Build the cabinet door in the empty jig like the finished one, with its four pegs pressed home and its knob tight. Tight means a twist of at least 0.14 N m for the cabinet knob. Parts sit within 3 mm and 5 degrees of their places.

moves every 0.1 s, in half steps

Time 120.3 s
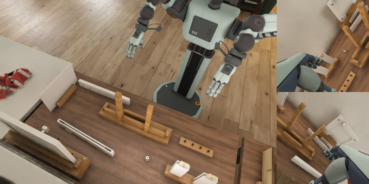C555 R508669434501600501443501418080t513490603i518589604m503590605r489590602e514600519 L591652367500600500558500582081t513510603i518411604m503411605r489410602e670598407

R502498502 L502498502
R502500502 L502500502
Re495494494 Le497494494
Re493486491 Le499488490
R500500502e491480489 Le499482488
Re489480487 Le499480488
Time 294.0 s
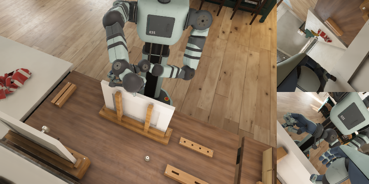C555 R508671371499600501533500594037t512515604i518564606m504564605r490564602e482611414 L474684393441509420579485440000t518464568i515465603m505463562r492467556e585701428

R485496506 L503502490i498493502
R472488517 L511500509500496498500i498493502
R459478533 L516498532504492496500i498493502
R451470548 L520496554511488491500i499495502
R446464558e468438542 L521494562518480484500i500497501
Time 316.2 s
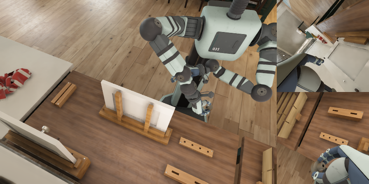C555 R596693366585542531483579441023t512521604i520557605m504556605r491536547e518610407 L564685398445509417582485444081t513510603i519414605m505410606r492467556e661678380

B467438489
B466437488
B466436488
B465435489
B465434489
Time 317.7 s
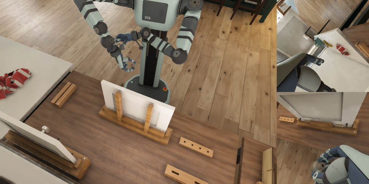C555 R502693433588542521476579443024t513520604i519557605m506556605r491536547e429610482 L473685469436509424575485435081t513510603i519414605m505410606r492467556e568677440

Rt502518495i499490497 B485472495
Rt501513497i499493498m500494498 B488478496
B492484497
Rt501514497 B495489498
Rt501516496i499491498m499493497
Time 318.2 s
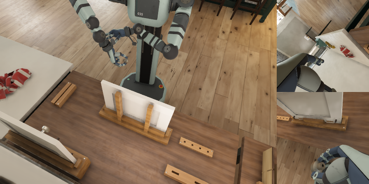C555 R491693442588542520475579443024t513520604i520557605m506556605r491536547e419610492 L463685478435509425574485434081t513510603i519414605m505410606r492467556e558677448

Rt502518495i499490497m499492497
Rt502519494m499491496
hold
hold
Rm500491497
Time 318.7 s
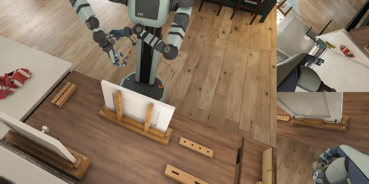C555 R491693442588542520475579443023t513521604i520557605m505556605r491536547e419610492 L463685478435509425574485434081t513510603i519414605m505410606r492467556e557678448

hold
hold
hold
hold
hold
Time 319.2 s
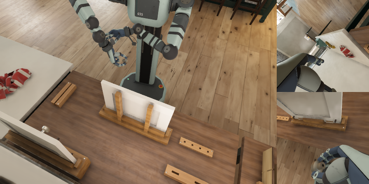C555 R491693442588542520475579443023t513521604i520557605m505556605r491536547e419610492 L463685478435509425574485434081t513510603i519414605m505410606r492467556e557678448

R501490490 L506506483492506503500t500496501i500502500m500503500
R501478472 L511516458486514504500t500492501i500505500m500507500
R504466447500502500500 L528522430480522504500t500489501i501507500m500510500
R504456431 L547522412477526507500t500489501i501505499m500511500
R503448423500504500500 L565518400477526509500m500504500
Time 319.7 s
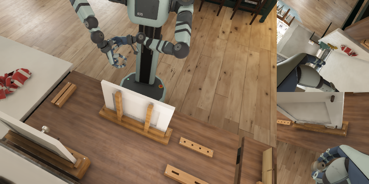C555 R491687432589542520475579444023t513521604i520557605m505556605r491536547e422608489 L468688465425497434565478427066t513500606i520423607m505420605r492467556e573665438

R502446423 L577512399479526508500t500496499i500498499m500504500
R500448430498504500500 L585504400479524508500t500504498i500501499m500503500
R501454436 L592498401479522510500t500501499
R500464450500502500500 L594490401479522512500t500499500i500501500r500500499
R500476466t501518495i498489497 L594486403479522512500t500492500i500502500m500504499r500500498
